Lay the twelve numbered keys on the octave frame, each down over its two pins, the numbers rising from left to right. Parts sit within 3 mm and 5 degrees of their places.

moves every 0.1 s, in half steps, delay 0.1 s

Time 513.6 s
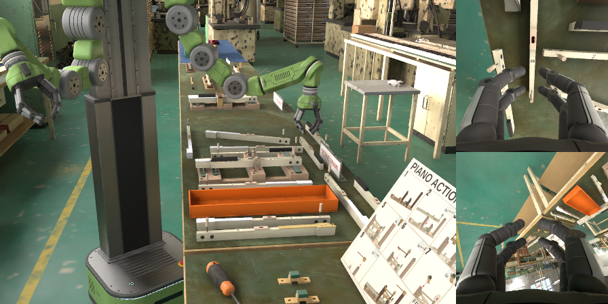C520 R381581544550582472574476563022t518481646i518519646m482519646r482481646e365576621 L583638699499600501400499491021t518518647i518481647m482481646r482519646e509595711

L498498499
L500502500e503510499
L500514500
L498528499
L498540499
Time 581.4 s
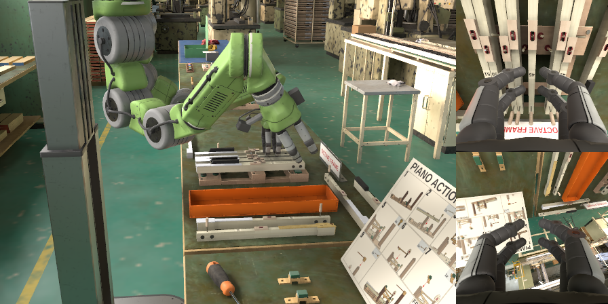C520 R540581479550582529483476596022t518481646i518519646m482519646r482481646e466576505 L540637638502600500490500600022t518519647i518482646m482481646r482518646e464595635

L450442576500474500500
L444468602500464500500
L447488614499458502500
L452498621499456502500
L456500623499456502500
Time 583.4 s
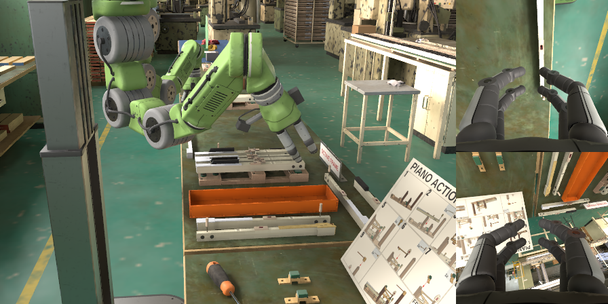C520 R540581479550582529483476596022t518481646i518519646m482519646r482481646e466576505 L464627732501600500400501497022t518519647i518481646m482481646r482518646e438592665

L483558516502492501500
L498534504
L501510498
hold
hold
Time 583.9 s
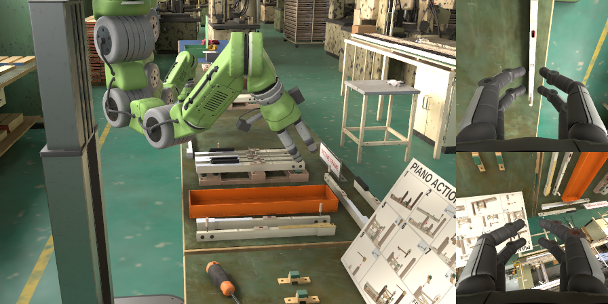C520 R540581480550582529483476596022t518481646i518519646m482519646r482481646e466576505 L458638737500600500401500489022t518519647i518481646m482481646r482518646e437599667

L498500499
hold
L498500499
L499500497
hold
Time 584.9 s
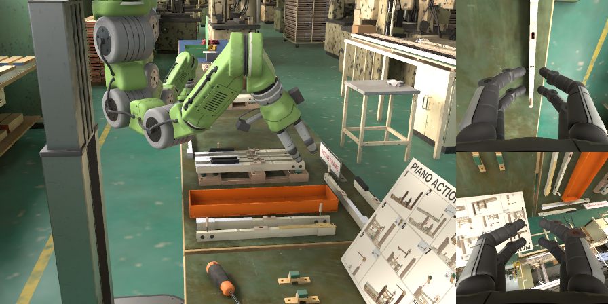C520 R540581479550582529483476596022t518481646i518519646m482519646r482481646e466576505 L458641736500600500401500489022t518519647i518481646m482481646r482518646e437602666

L499546502
L498542499
L498532499t500496499i500502500m500502500r500498500
L498518499t500494499i500504500m500505500r500496500
L498508499t500495500
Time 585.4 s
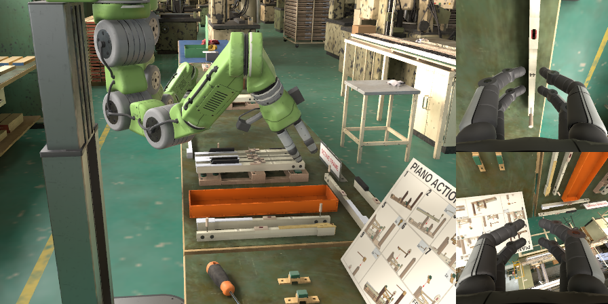C520 R540581479550582529483476596022t518481646i518519646m482519646r482481646e466576505 L458650737500600500401500489021t518518647i518482646m482481646r482518646e437605665

Lt500496500i500504500m500505500r500496500
Lt500496500i500504500m500505500r500496500
Lt500495500i500504500m500505500r500496500
Lt500501500i500504500m500499500r500496500
Lt500495497i500507497m500508496r500493497
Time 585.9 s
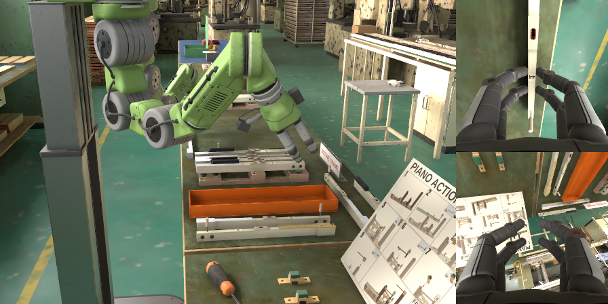C520 R540581479550582529483476596022t518481646i518519646m482519646r482481646e466576505 L458651737500600501401500489010t518512647i518486647m482487647r482513647e436606664

Lt500484492i500523489m500524488r500478489
L498494499t500474485i500535478m500536477r500466478
L498482499t500472484i500537476m500539475r500463476
L497456501t500473484m500537476
L498432499i500537476
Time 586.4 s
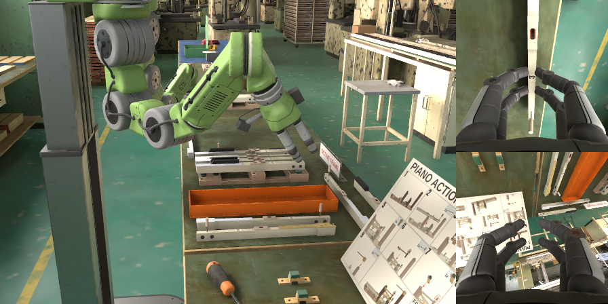C520 R540581479550582529483476596022t518481646i518519646m482519646r482481646e466576505 L458649737500600501401500489006t518510646i518488646m482489646r482511645e437604665

L498414499
L500412500r500464477
L500426500
L498448499
L497472501
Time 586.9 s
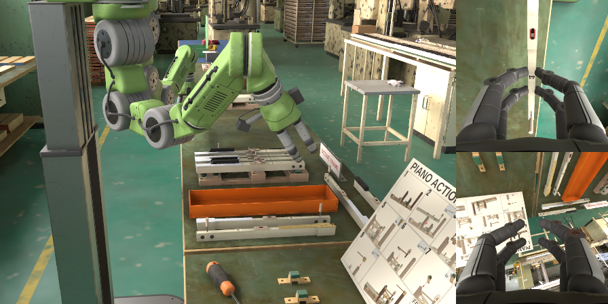C520 R540581479550582529483476596022t518481646i518519646m482519646r482481646e466576505 L458630737500600501401500489006t518510646i518489646m482489646r482511645e437596668

hold
hold
hold
L515484479500510500500
L538470456500522500500
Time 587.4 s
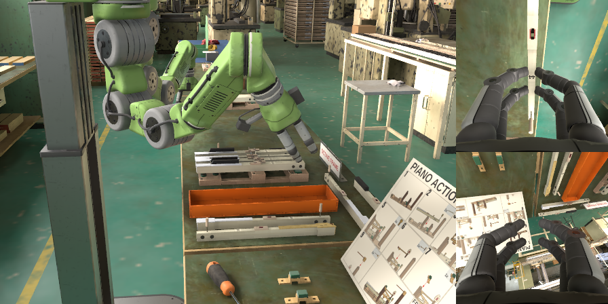C520 R540581479550582529483476596022t518481646i518519646m482519646r482481646e466576505 L458627736500600501401500489006t518510646i518488646m482489646r482511645e438592667

L570476446500534500500
L595490445498544499500
L608498442498546499500
L607500440498544499500
L600500434499542497500
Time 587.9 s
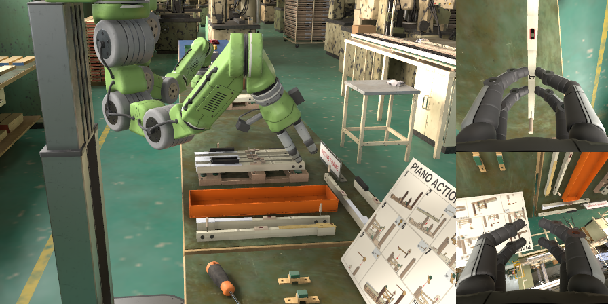C520 R540581479550582529483476596022t518481646i518519646m482519646r482481646e466576505 L478623723500600501402500520006t518510646i518488646m482489646r482511645e443589661

L593498426499542497500
L589498417499540497500
L584498413499540497500
L580498408498540499500
L576498404498540499500
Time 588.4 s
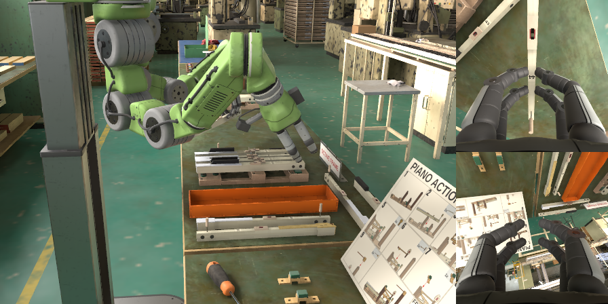C520 R540581479550582529483476596022t518481646i518519646m482519646r482481646e466576505 L506623701501600501419500559006t518510646i518488646m482489646r482511645e451589654

L568498400499538497500t500474485i500537475
L559500396499540497500
L553498390499542497500
L546498387498542499500
L538498385498544499500
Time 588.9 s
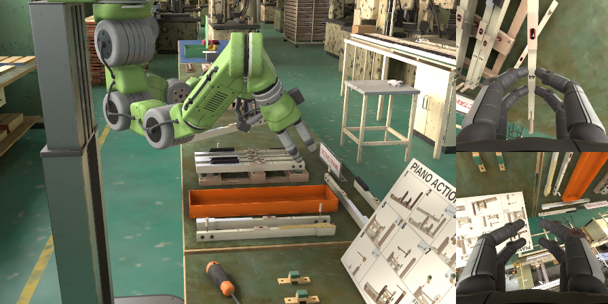C520 R540581479550582529483476596022t518481646i518519646m482519646r482481646e466576505 L522623676501600501443500582006t518510646i518489646m482489646r482511645e455589647

L535498386498546499500
L546498396499546497500
L555500409499542497500
L550508431498532499500
L536514455498522499500
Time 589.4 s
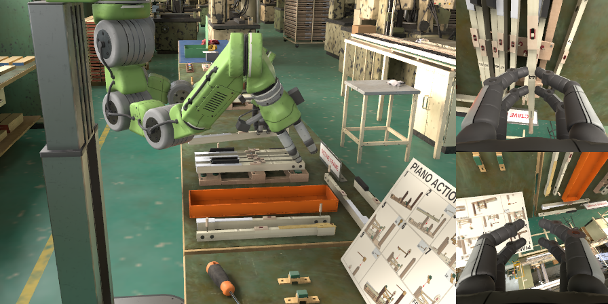C520 R540581479550582529483476596022t518481646i518519646m482519646r482481646e466576505 L534623647502600501481500598006t518510646i518489646m482489646r482511645e462589638

L519510480498512499500
hold
hold
hold
hold
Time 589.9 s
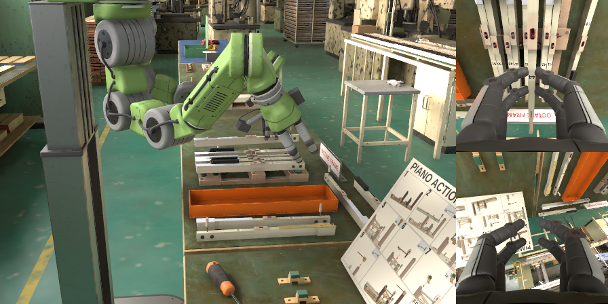C520 R540581479550582529483476596022t518481646i518519646m482519646r482481646e466576505 L540625641502600500491500600006t518510646i518489646m482489646r482511645e466589637

hold
hold
L498498504
L497498505
hold
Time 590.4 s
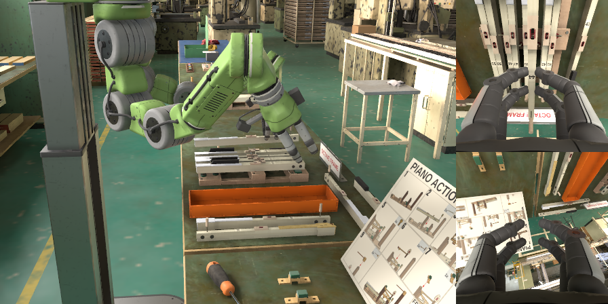C520 R540581479550582529483476596022t518481646i518519646m482519646r482481646e466576505 L540625641502600500491501600006t518510646i518489646m482489646r482511645e466589637

hold
hold
L498510499
L498520499
L498524499
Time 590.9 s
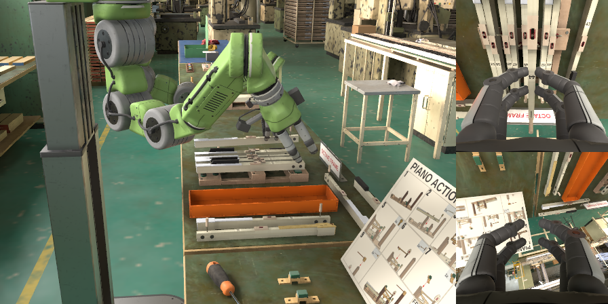C520 R540581479550582529483476596022t518481646i518519646m482519646r482481646e466576505 L540627641502600500491501600006t518510646i518489646m482489646r482511645e466590637

L499520502e497508501
Le497500501
hold
Li500538474m500536477
hold
hold
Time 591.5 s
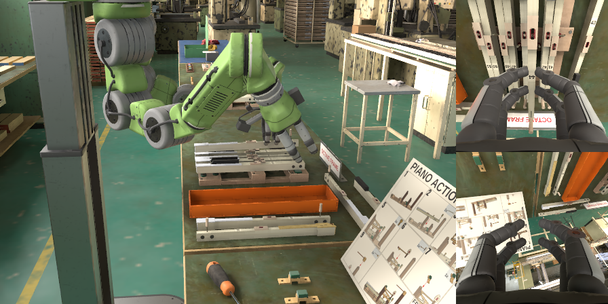C520 R540581479550582529483476596022t518481646i518519646m482519646r482481646e466576505 L540630641502600500491501600006t518510646i518489646m482489646r482511645e465592637

L497500501
hold
hold
L498502499
L498506499
L499508502
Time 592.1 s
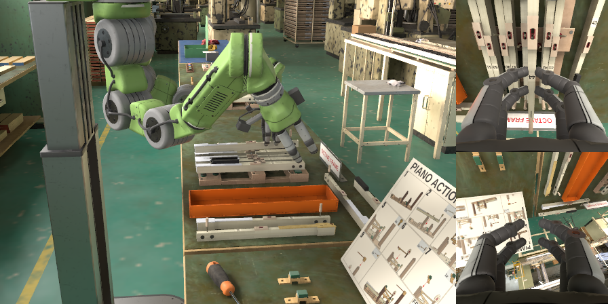C520 R540581479550582529483476596022t518481646i518519646m482519646r482481646e466576505 L540631641502600500491501600006t518510646i518489646m482489646r482511645e465592637

L498508504
L498508504
L497508501
L497508501
L497510501
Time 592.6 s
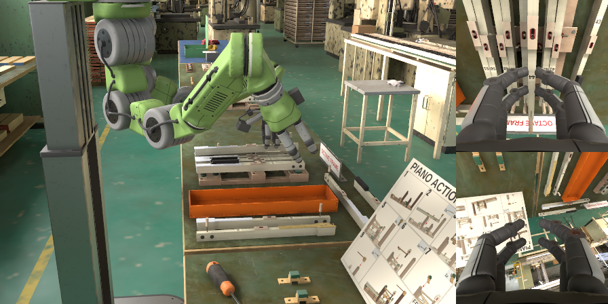C520 R540581479550582529483476596022t518481646i518519646m482519646r482481646e466576505 L540634641502600500491501600006t518510646i518489646m482489646r482511645e465594637

L497510501
L497510501
L497510501
L497510501
L497508501
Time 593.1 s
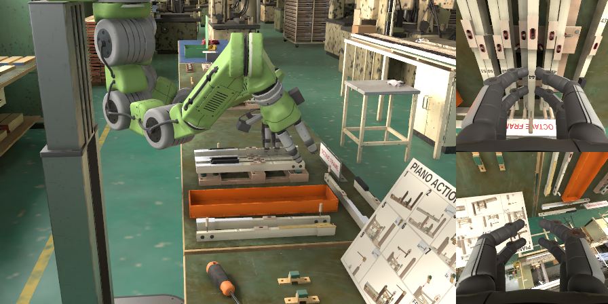C520 R540581479550582529483476596022t518481646i518519646m482519646r482481646e466576505 L540637641502600500491501600006t518510646i518489646m482489646r482511645e464595637

L497508501
L497510501
L498510504
L498506504
L497502501
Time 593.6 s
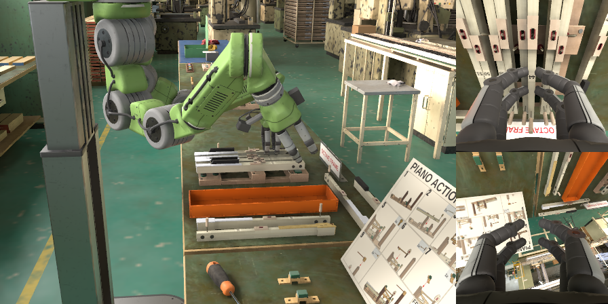C520 R540581479550582529483476596022t518481646i518519646m482519646r482481646e466576505 L540639641502600500491501600006t518510646i518489646m482489646r482511645e464597637

hold
hold
hold
Lt500486493i500521489m500520491r500480490
Lt500499500i500501500m500501500r500499500
Lt500501500i500499500m500499500r500501500
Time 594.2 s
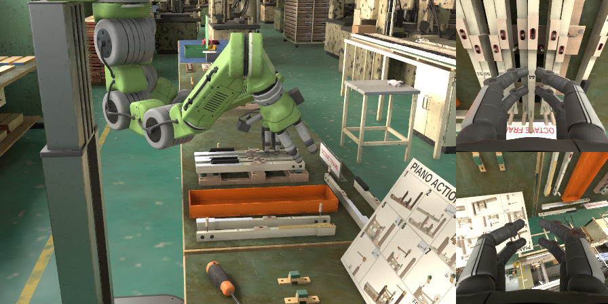C520 R540581479550582529483476596022t518481646i518519646m482519646r482481646e466576505 L540639641502600500491501600007t518511646i518488646m482488646r482512646e464597637

Lt500501500i500498500m500499500r500501500
Lt500501499i500498500m500498499r500501499
Lt500502499i500497500m500497499r500501499
Lt500505500i500494501m500494500r500504500
L497500501501500498500i500492501m500495501r500505500
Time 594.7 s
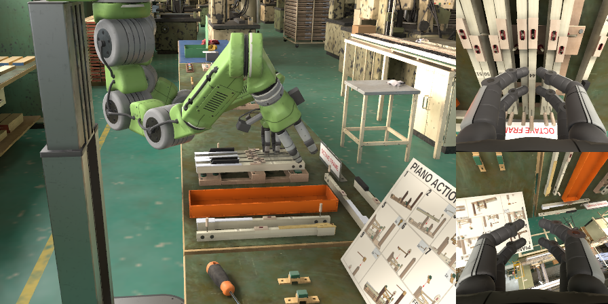C520 R540581479550582529483476596022t518481646i518519646m482519646r482481646e466576505 L540640641502600500491501600012t518514646i518487645m482486645r482514645e464597637

Li500491502r500504501
Li500492502
Li500493503
hold
L499502502i500494502
Li500493502
hold
R505510516498500504500 L498482504i500497501
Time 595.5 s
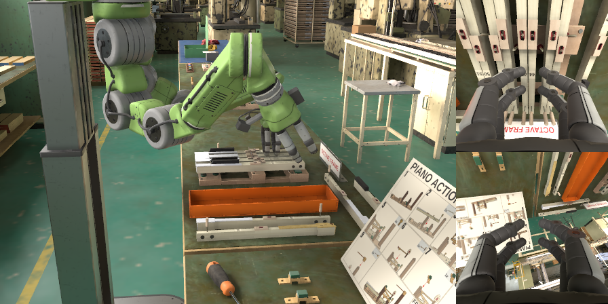C520 R540581479550582529483476596022t518481646i518519646m482519646r482481646e466576505 L540639641503600500491500600021t518518646i518482646m482482646r482519646e464597637

R518532540494500512500e504502531 L498448504i500497502e502494501
R527554565488500519500 L492418521498498495500i500502500
R533566586486502524500 L485404548496498489500
R528572599485502526500 L481406578493498483500i500503499
R520572607485502526500 L483418599492500480500
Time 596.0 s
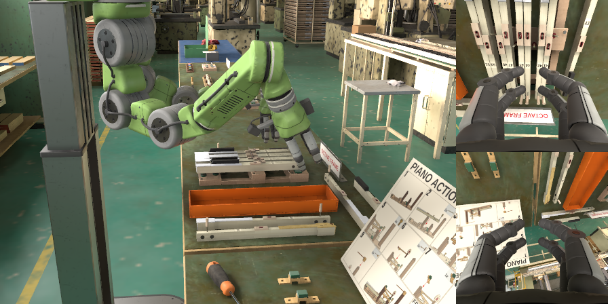C520 R546594494537590522487482598022t518481646i518519646m482519646r482481646e469580517 L538622647508600498490503599023t518518646i518480647m482481646r482519646e462591640

R508572607485500526500 L488428613491498478500
R500574607485500526500 L491434616491498478500
R495574607485502526500 L489436615491498478500
R497574604485502526500 L479438613493498479500
R499582591487500525500 L467438609493498479500
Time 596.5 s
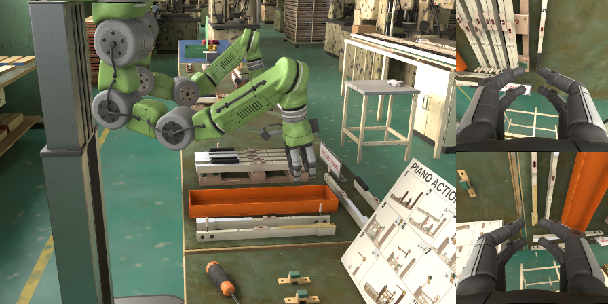C520 R547612519516598509491493599022t518481646i518519646m482519646r482481646e470585529 L536606674526596491490512599022t518518646i518481647m482481646r482519646e461587651

R503594573490500520500 L456436605491498478500
R503594547494500512500 L446434598492498476500
R501578521497500505500 L437432589492498476500
R498550504 L437438576493498479500
R496520498 L445448560494498481500
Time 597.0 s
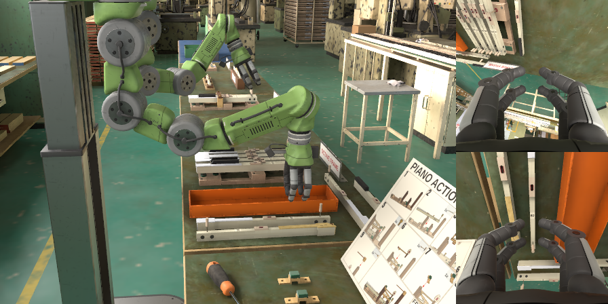C520 R548635535500600499492501600022t518481646i518519646m482519646r482481646e473592536 L525589701546587484493522597022t518518646i518481647m482481646r482519646e455580665

L465464538496500487500
L485482517498500495500
R501500498
R501500498
hold
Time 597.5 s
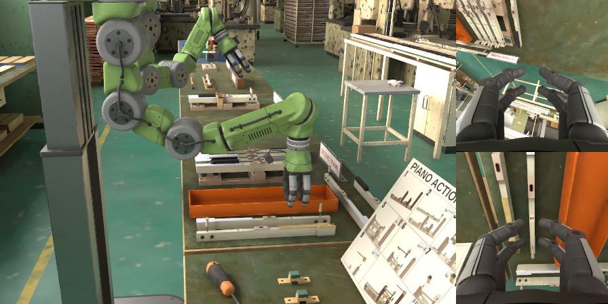C520 R548638536501600500492500600022t518481646i518519646m482519646r482481646e472594536 L517581710555582481494526596022t518518646i518481647m482481646r482519646e450576670

hold
hold
L496498496
L496498494
hold
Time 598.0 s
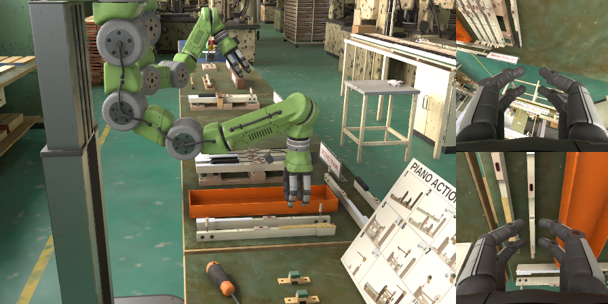C520 R548638536501600500492500600022t518481646i518519646m482519646r482481646e472594536 L517581710555582481494526596022t518518646i518481647m482481646r482519646e450576670

hold
hold
R498514499
R498530499
R498544499
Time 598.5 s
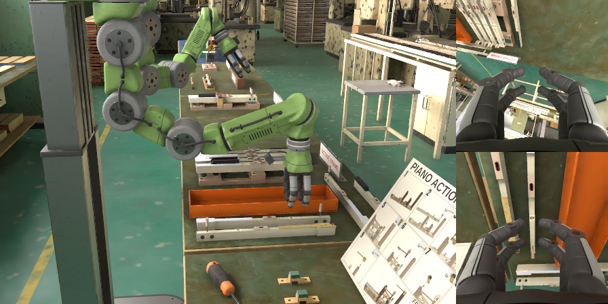C520 R548639536501600500492500600022t518481646i518519646m482519646r482481646e472595536 L517581710555582481494526596022t518518646i518481647m482481646r482519646e450576670

R499548497
R498542499
R498530499t500502500i500498500m500498500r500502500
R498518499t500505500i500495500m500496500r500504500
R499510497
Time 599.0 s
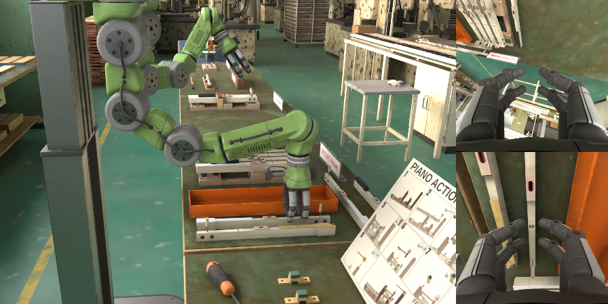C520 R548650536500600500492500600021t518481646i518519646m482518646r482482646e471599536 L517581710554582481494526596022t518518646i518481647m482481646r482519646e450576670

Rt500505500i500495500m500496500r500504500
R498500499t500505500i500495500m500496500r500504500
Ri500495500m500496500r500504500
Rt500499500i500500499m500496500r500504500
Rt500505498i500492497m500494498r500506498
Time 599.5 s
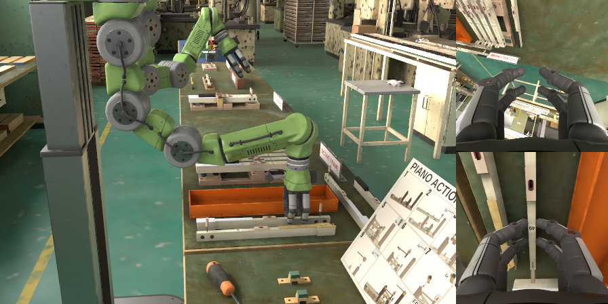C520 R548651536501600500492500600010t518488647i518513647m482513647r482487646e471599536 L517581710555582481494526596022t518518646i518481647m482481646r482519646e450576670

Rt500517492i500477489m500479490r500521490
R498494499t500526486i500464479m500466479r500534479
R498482499t500528483i500461474m500463475r500537475
R498456499r500536476e503498499 Le496484491
R498432499500502500500i500462475m500464476
R499414497
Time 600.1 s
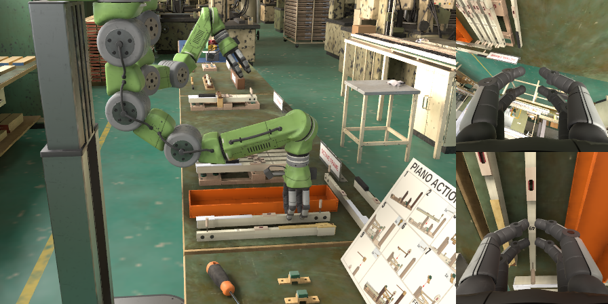C520 R548647536501600500492500600006t518490646i518511646m482511645r482489645e471599536 L517581710554582481494526596022t518518646i518481647m482481646r482519646e449575669

R499410497t500527484
R498424499
R498448499
R498474499
hold
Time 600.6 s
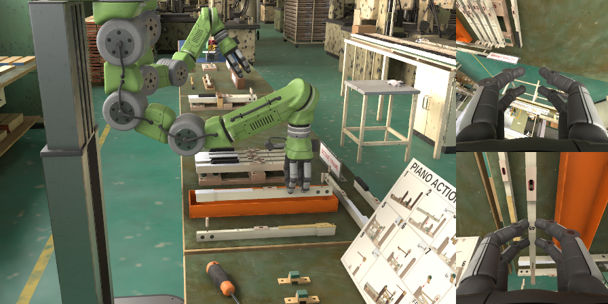C520 R548628536501600500493500600006t518490646i518511646m482511645r482489645e474591536 L517581710555582481494526596022t518518646i518481647m482481646r482519646e449574669

hold
hold
R496480525
R494466555
R492474588500498500500
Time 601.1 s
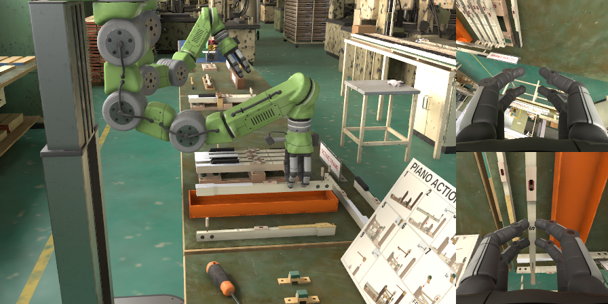C520 R548624539501600500493500600006t518490646i518511646m482511645r482489645e475589537 L517581710554582481494526596022t518518646i518481647m482481646r482519646e449574669

R490490609
R490498618501498498500
R490498618
R488498617
R490498618
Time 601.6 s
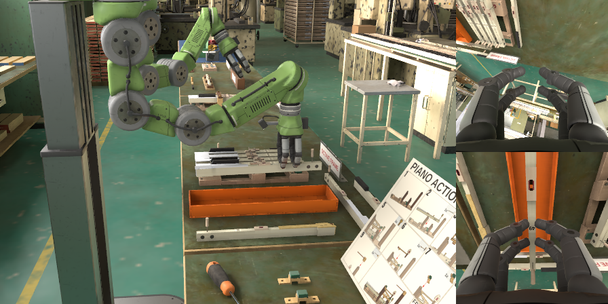C520 R546622569502600499491501600006t518490646i518511646m482511645r482489645e475588547 L517581710554582481494526596022t518518646i518481647m482481646r482519646e449574669

R490498618503498499500
R490498618
R490498618501498498500
R491498616
R490496614
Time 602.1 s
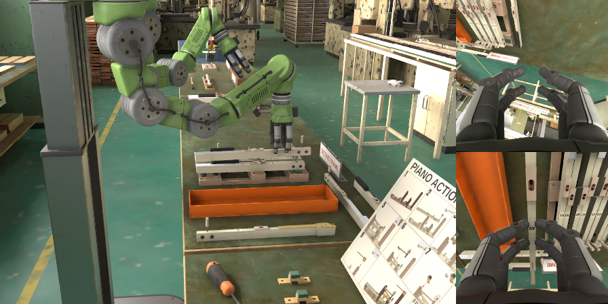C520 R543623601502600499490501599006t518490646i518511646m482511645r482489645e480588562 L517581710555582481494526596022t518518646i518481647m482481646r482519646e449574669

R490498605504498497500
R491506580
R494516551
R497512523
hold
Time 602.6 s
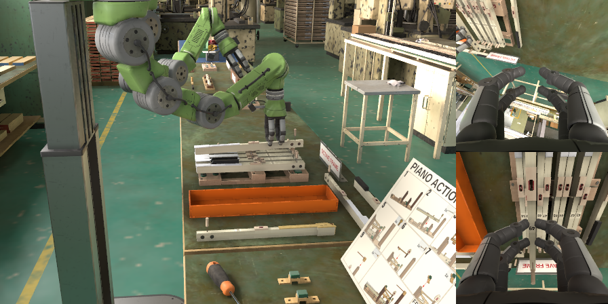C520 R541625624503600500489501599006t518490646i518511646m482511645r482489645e483585576 L517581710555582481494526596022t518518646i518481647m482481646r482519646e449574668

hold
hold
hold
hold
R501508498
R501518498501500503500
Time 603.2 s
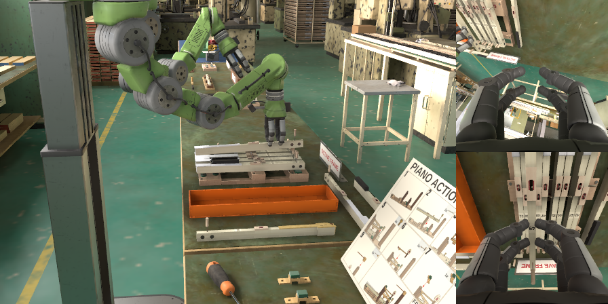C520 R542625624503600500489500599006t518490646i518511646m482511645r482489645e483586575 L517581710555582481494526596022t518518646i518481647m482481646r482519646e449574668

R500522500
R499518497
R497510496
hold
hold
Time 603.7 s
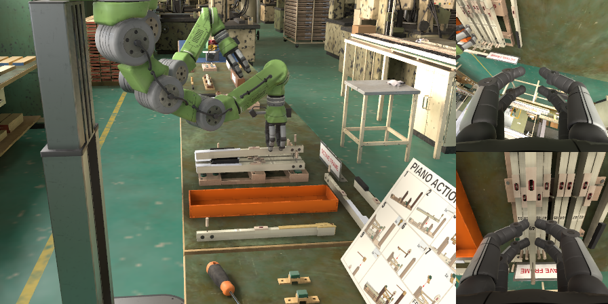C520 R542630624502600500489500599006t518490646i518511646m482511645r482489645e483587575 L517581710554582481494526596022t518518646i518481647m482481646r482519646e449574668

hold
R498498499
R498500499
R496504498
R496506498
R497508496
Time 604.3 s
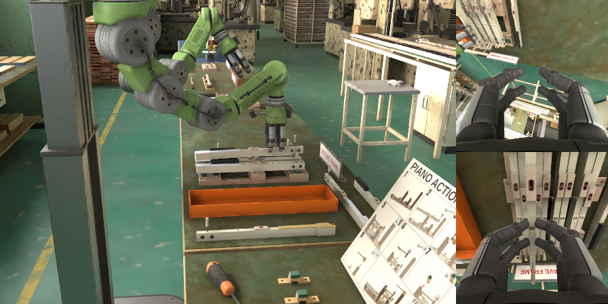C520 R542631624502600500489500599006t518490646i518511646m482511645r482489645e483587575 L517581710555582481494526596022t518518646i518481647m482481646r482519646e449574668

R499508497
R499508497
R498508499
R496508498
R496508498
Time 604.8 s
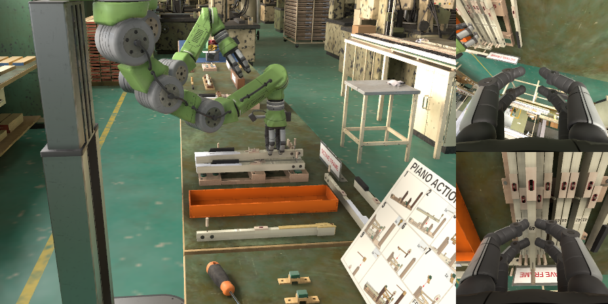C520 R542634624502600500489500599006t518490646i518511646m482511645r482489645e483588575 L517581710555582481494526596022t518518646i518481647m482481646r482519646e449574668

R499508497
R499508497
R497508496
R496508498
R498508499
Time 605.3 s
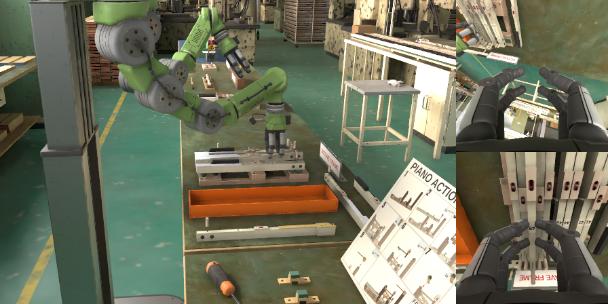C520 R542637624502600500489500599006t518490646i518511646m482511645r482489645e482589574 L517581710555582481494526596022t518518646i518481647m482481646r482519646e449574668

R498508499
R497508496
R497506496
R499504497
hold
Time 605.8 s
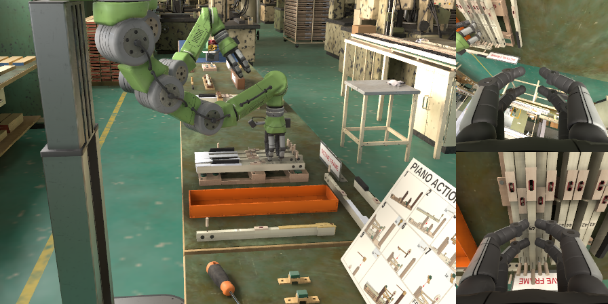C520 R542639624502600500489500599006t518490646i518511646m482511645r482489645e482590574 L517581710555582481494526596022t518518646i518481647m482481646r482519646e449574668

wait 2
Rt500514493i500479490m500480490r500520490
R496498498t500499500i500499500m500499500r500501500
Ri500501500m500501500r500499500
Rt500499500i500501500m500501500r500499500
Rt500499500i500502500m500502500r500499500
Rt500498500i500502500m500502500r500498500
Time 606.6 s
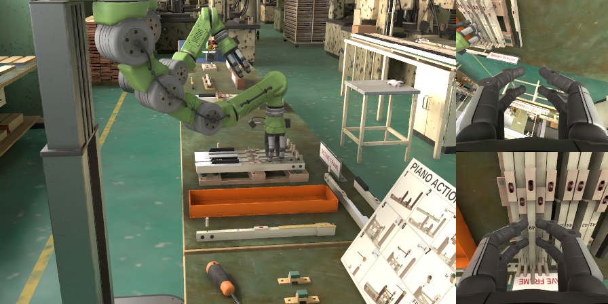C520 R542639624502600501489500599010t518487646i518513647m482513646r482487646e482590574 L517581710555582481494526596022t518518646i518481647m482481646r482519646e449574668

Rt500495500i500506500m500505500r500495500
Rt500495500i500506500
Rt500495500i500506500
Ri500502500
Rt500499500
